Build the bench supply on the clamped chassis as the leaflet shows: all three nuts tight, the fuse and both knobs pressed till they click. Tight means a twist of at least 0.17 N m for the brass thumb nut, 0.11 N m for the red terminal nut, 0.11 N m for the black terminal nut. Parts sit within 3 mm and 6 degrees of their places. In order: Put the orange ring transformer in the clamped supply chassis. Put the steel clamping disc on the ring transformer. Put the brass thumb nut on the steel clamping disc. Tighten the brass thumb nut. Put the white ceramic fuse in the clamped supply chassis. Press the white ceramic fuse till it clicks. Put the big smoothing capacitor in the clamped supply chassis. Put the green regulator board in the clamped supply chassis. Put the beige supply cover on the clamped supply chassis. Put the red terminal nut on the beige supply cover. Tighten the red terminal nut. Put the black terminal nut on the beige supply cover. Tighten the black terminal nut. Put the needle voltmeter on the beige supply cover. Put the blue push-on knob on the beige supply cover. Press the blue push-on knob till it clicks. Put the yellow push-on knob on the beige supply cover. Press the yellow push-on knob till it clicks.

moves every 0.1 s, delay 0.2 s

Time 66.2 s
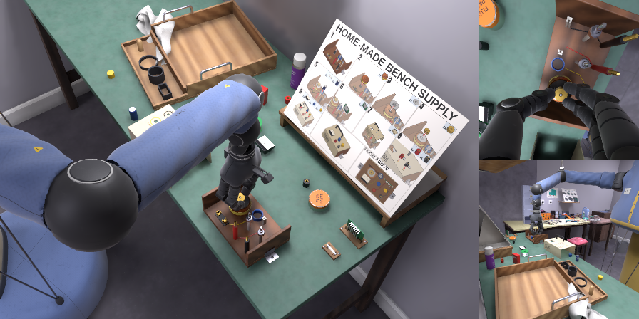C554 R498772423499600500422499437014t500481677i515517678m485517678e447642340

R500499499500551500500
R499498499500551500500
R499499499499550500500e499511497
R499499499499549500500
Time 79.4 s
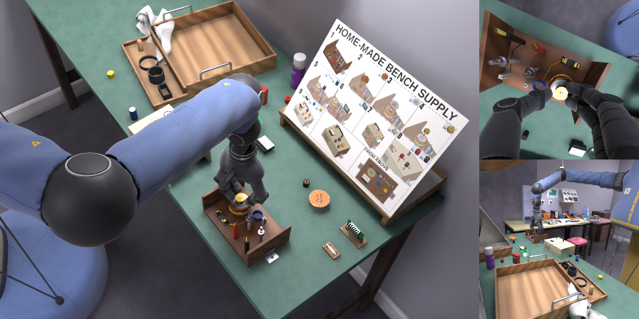C554 R498771423499600500410499544023t500476677i515522678m485522678e448638341

R499499501500449499500
R499498502500449500500
R498498502500449500500e502490507
R498499502500448500500
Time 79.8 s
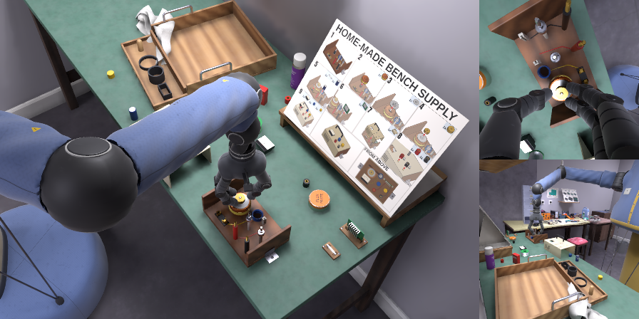C554 R499772423499600500402499480023t500476677i515522678m485522678e448634343

R497502501500449500500e502489508
R498503501500462500500
R499501501500482500500e501505500
R499500501
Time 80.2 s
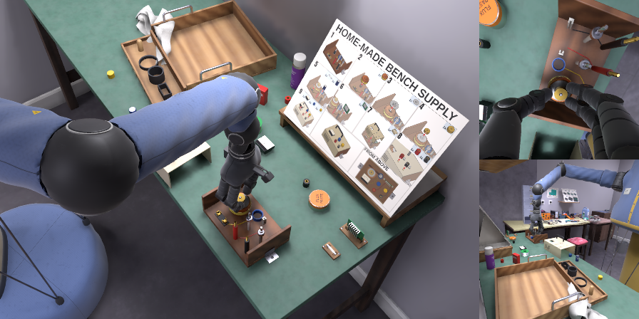C554 R498773424499600500445499417023t500476677i515522678m485522678e449628347

hold
R499499501
hold
Rt500501500m500499500
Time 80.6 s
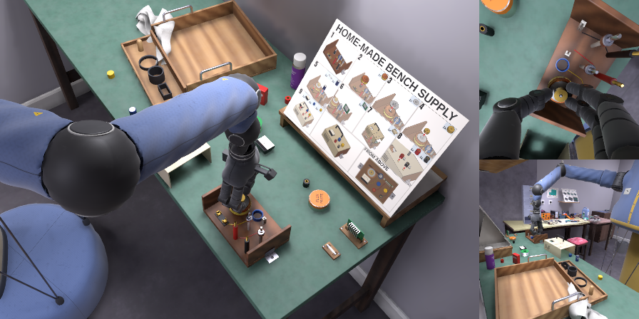C554 R498773424499600500448499415023t500476677i515522678m485522678e449630346

Rt500506500i500496500m500494500e500507497
R498498500
R498498500500501499500t500506500i500496501m500499500e499511494
Rt500501499i500496500e499514493
R498499500500501500500t500503499i500499500m500496499
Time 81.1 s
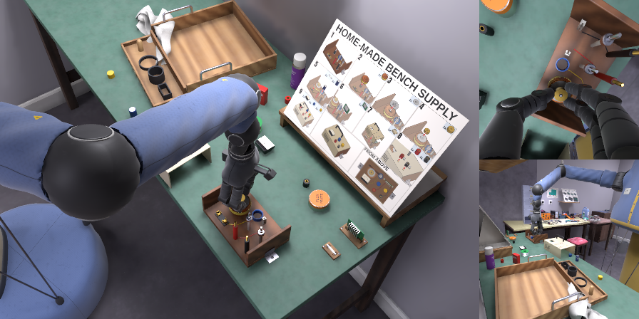C554 R498773424499600500448499415016t500481677i515519678m485520679e449632345

R498499500500502500500t500505498i500498499m500493498
R499498501500506500500t500508497i500497498m500493498
R499498501500512500500m500495498
R499498500500525500500
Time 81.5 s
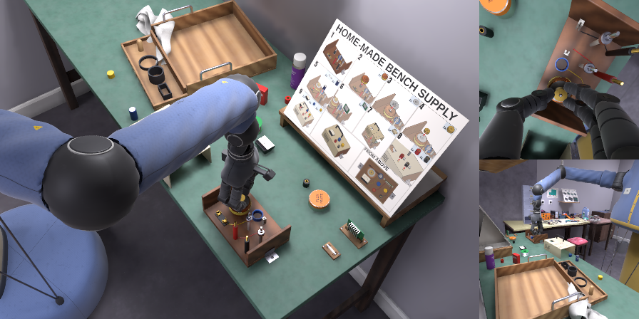C554 R498773424499600500446500416015t500481677i515518678m485518678e448634343

R499498500500540500500
R499498499500548500500i500497499
R499498499500550500500t500508497i500496499m500495498e499512496
R499498499500549500500t500509497m500494498
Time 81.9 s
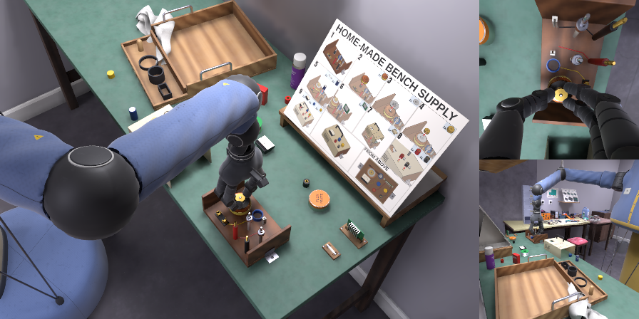C554 R498773423499600500415499447014t500481677i515518678m485518678e448638342

R499498500500548500500
R499498500500547500500e500506499
R498498500499547500500i500495498
R498498500499547500500e500508498
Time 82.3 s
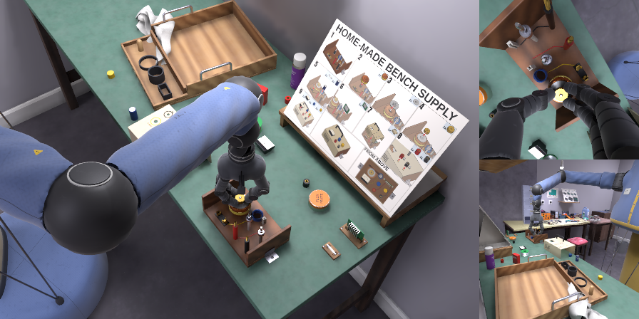C554 R498773423499600500403499524014t500482677i515518678m485518678e447643339

R498498500500549500500
R498498500500550500500e499511497
R498498500500550500500
R498498501500549500500
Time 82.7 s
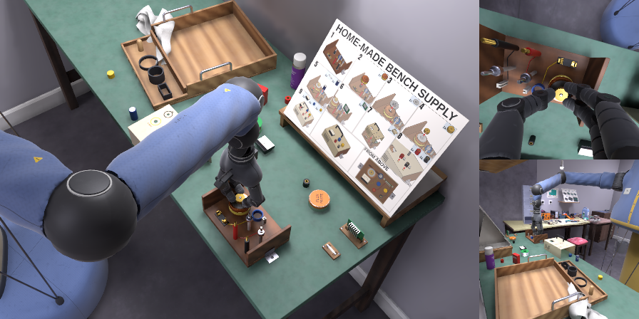C554 R498773422499600500442499581014t500482677i515517678m485518678e447646337

R498498501500549500500e499510497
R498498501499550500500
R498498502499550500500
R498498502500550500500
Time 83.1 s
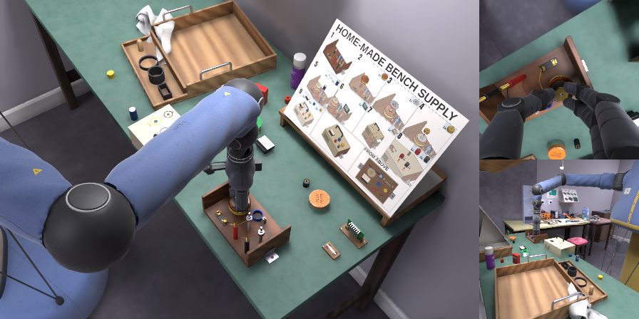C554 R497773422499600500501500600014t500482677i515518678m485518678e446649336

R499498502500549500500e500509498
R499498502500549500500
R499497502500550500500e500508499
R499498502500550500500
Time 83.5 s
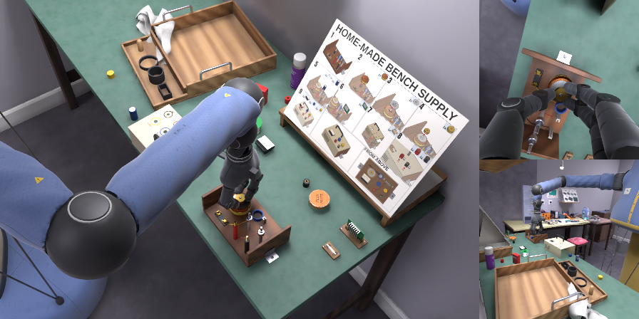C554 R497773422499600500573501568014t500481677i515517677m485518678e445654335

R499498502500549500500
R500498502500549500500e499508499
R500497501500539500500i500497499m500493498
R500497500500520499500
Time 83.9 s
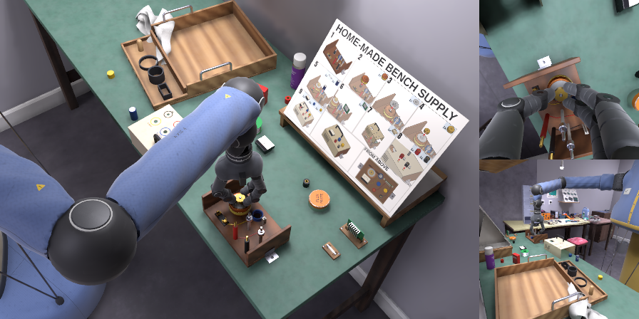C554 R497773423499600500600501503013t500481677i515516677m485518678e445658335

R499498500
hold
R500498500500500500500
Rt500505499i500499500m500496499
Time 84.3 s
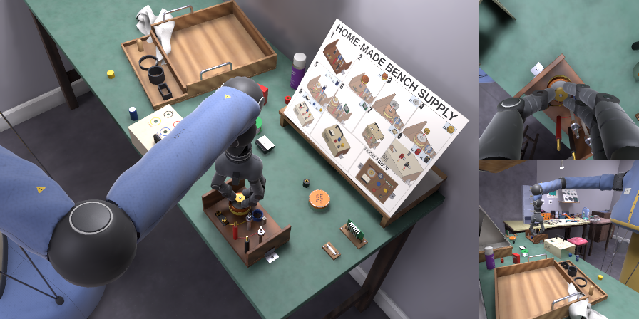C554 R497773423500600500599500485013t500482677i515516677m485518678e445658334

R499497500t500501500i500501500m500501500e502494502
R499497500500499500500t500499500i500502500m500502500e502491502
R499496500t500497500i500503500m500503500e502489502
R499495500500494500500t500496500i500504500m500504500e501492501
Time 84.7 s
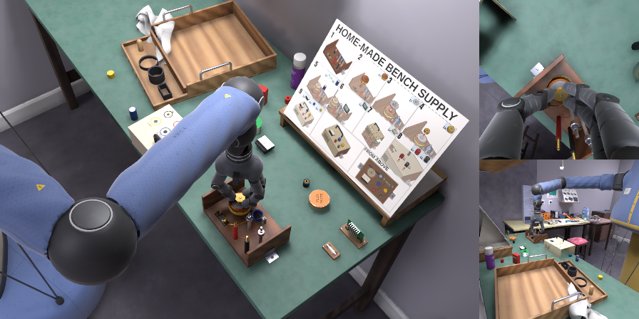C554 R497773423499600500599501486016t500480678i515517677m485520679e445656335

R499493500500487500500t500497499e501492500
R498495499500476500500t500498499m500502500
R499496499500463500500
R499498500499454500500i500501501m500499500e502494503
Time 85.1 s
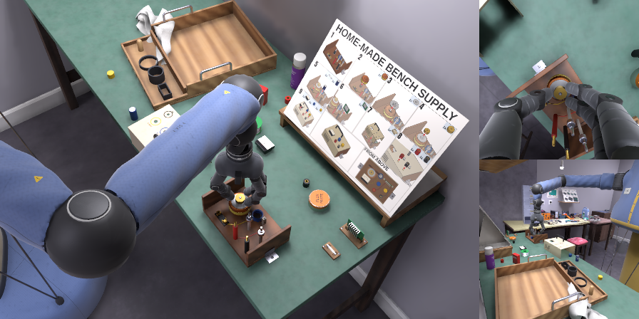C554 R497771423499600500600501505023t500476677i515521677m485523679e445652335

R500498500500451499500m500499499
R499498500500450500500i500501500e501491502
R499498500500450500500
R500498501500450500500
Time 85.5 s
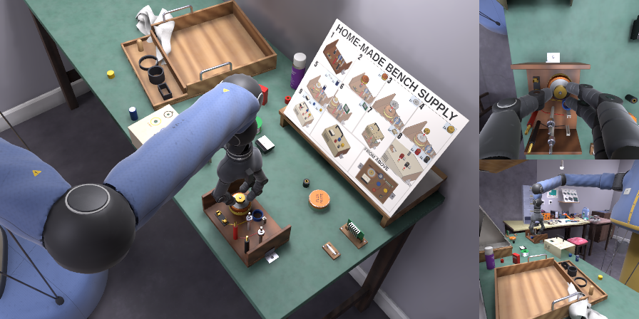C554 R497771422499600500573501568024t500476677i515522678m485522678e446649336

R500499500500451500500e502492505
R500499500500451499500
R500498501500450499500e502491505
R499498501500450500500
